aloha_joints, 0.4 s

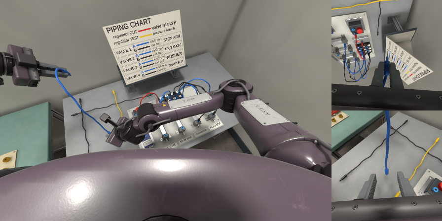R joints 65 3 -100 108 -34 -45 -87, 291 250 1038, 25 67 -70, 94 -35 0, 43. L joints 101 102 -85 112 -66 27 35, 454 391 1235, 49 -50 -72, 87 36 34, 11. Torso joints 873. Base. Head 0 62. Camera 119 4 1565, 47 0 -88, 0 -100 0
[1.760, 1.780, -1.478, 1.947, -1.160, 0.477, 0.612, 0.10, 1.133, 0.056, -1.737, 1.886, -0.596, -0.778, -1.513, 0.39, 0.873, 0.000, 0.000, 0.000, 0.001, 1.081]

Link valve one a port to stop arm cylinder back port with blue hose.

[1.760, 1.779, -1.478, 1.946, -1.161, 0.477, 0.612, 0.00, 1.125, 0.051, -1.759, 1.858, -0.560, -0.760, -1.535, 0.39, 0.873, 0.000, 0.000, 0.000, -0.001, 1.082]
